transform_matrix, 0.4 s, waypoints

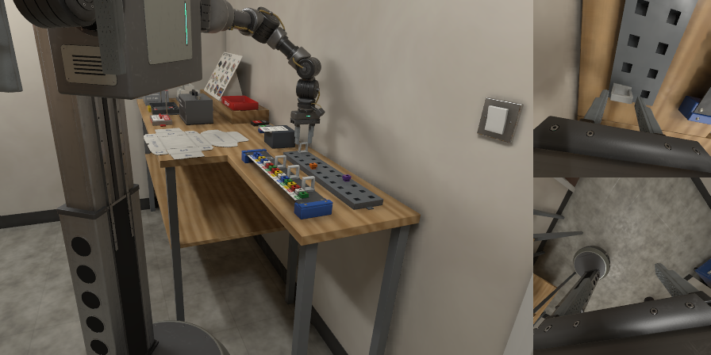R 328 -560 448, 0 0 -100, 0 -100 0, 110. L 375 619 70, 0 0 -100, -82 -58 0, 47. Base. Camera 558 -823 479, -21 91 -37, 97 24 3
right matrix: 1.000 0.000 0.000 0.328 0.000 -1.000 0.000 -0.560 0.000 0.000 -1.000 0.448; gripper: 0.110
left matrix: 0.578 -0.816 -0.003 0.375 -0.816 -0.578 -0.003 0.619 0.001 0.004 -1.000 0.070; gripper: 0.047
base: 0.000 0.000 0.000

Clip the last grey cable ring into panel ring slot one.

right matrix: 1.000 0.000 0.000 0.329 0.000 -1.000 0.000 -0.560 0.000 0.000 -1.000 0.447
left matrix: 0.578 -0.816 -0.002 0.375 -0.816 -0.578 -0.003 0.619 0.001 0.003 -1.000 0.055
